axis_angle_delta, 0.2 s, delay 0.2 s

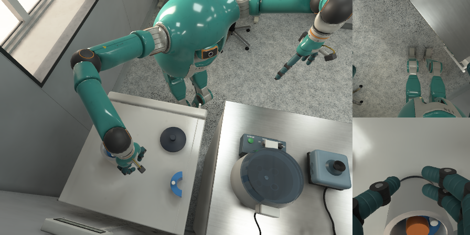R 444 -549 150, 2 -3 -100, 27 -96 3, 24, tips 0 -21 145, 12 20 146, -12 20 146. L 482 135 292, 0 0 -100, 0 -100 0, 126, tips 0 75 145, 12 -74 147, -12 -74 147. Base. Camera 682 -484 878, -39 21 -90, 52 85 -3

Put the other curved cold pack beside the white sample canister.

right position: 7.6 5.3 -1.9; rotation: 0.00 0.00 -1.00 28.5; gripper: 2.5; thumb: 0.0 0.0 0.0; index: 0.0 0.0 0.0; middle: 0.0 0.0 0.0
left position: 0.0 0.0 0.0; rotation: -0.98 -0.09 0.17 0.1
